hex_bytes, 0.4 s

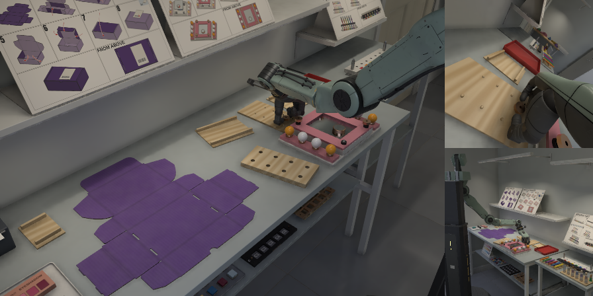R 220 817 1360, 1 100 1, 71 -1 71, 21, tips 22 28 129, 23 84 130, 8 52 89, -13 49 79. Base. Camera 1623, -1 57 82, 100 2 0

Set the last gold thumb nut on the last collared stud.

800800800800800800E168028418008007B77FB800800800800800800800800800
